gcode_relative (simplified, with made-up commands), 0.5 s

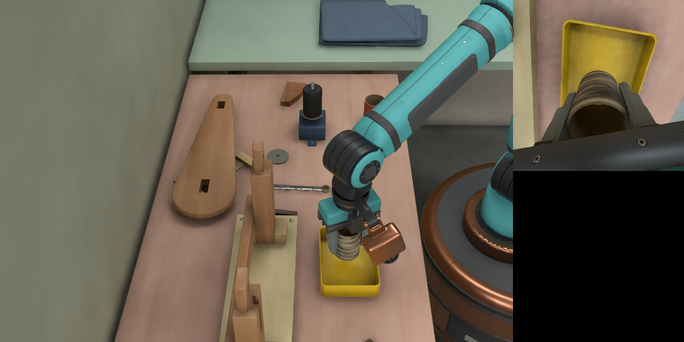R 611 308 77, 1 0 -100, -98 -22 0, 52. Camera 834 1129 1050, -5 -74 -67, -99 12 -6

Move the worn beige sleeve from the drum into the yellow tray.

G91 G1 X0.4 Y-0.4 Z-36.2 A0.0 B0.0 C0.0 S49.2
